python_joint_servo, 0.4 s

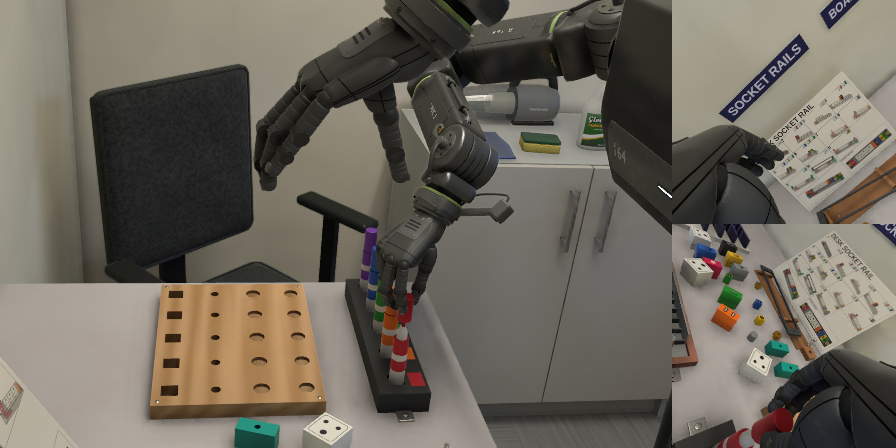R joints 64 52 -99 137 25 -62 64, 364 -81 160, -1 1 -100, 82 57 0, 13, tips 12 26 105, 20 51 106, 6 52 105, -8 34 52, -18 34 47. L joints -23 132 35 106 103 -55 44, 529 266 486, 0 0 -100, -100 0 0, 81, tips 13 10 103, 18 -89 104, 3 -90 105, -11 -90 102, -24 -88 86. Torso joints 827. Base. Camera 621 836 720, -15 -89 -43, -99 13 7
right.servo_j([1.122, 0.909, -1.730, 2.390, 0.430, -1.084, 1.125])
right.gripper.move(0.013)
right.move_thumb(0.012, 0.026, 0.105)
right.move_index(0.020, 0.051, 0.106)
right.move_middle(0.006, 0.052, 0.105)
right.move_ring(-0.008, 0.034, 0.052)
right.move_little(-0.018, 0.034, 0.047)
left.servo_j([-0.402, 2.305, 0.604, 1.853, 1.794, -0.956, 0.775])
left.gripper.move(0.081)
left.move_thumb(0.013, 0.010, 0.103)
left.move_index(0.018, -0.089, 0.104)
left.move_middle(0.003, -0.090, 0.105)
left.move_ring(-0.011, -0.090, 0.102)
left.move_little(-0.024, -0.088, 0.086)
torso.move(0.827)
base.move(0.000, 0.000, 0.000)

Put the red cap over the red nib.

right.servo_j([1.049, 0.904, -1.746, 2.325, 0.346, -1.013, 1.134])
right.gripper.move(0.000)
right.move_thumb(0.012, 0.030, 0.104)
right.move_index(0.020, 0.050, 0.105)
right.move_middle(0.006, 0.049, 0.105)
right.move_ring(-0.009, 0.034, 0.052)
